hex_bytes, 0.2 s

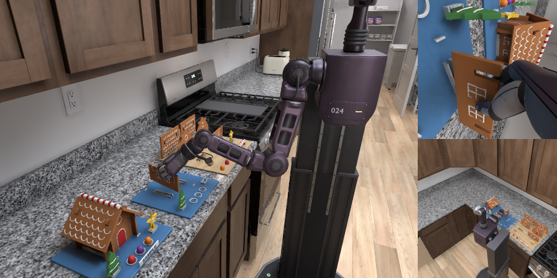R -169 541 894, -63 64 43, -44 17 -88, 2, tips 14 31 104, 18 47 106, 4 45 105, -11 41 102, -24 43 92. Base. Camera 1544, -1 41 91, 100 1 0

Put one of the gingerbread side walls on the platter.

83289F8026BB8126F1FFF800800800800800800800800800800800800800800800800800800
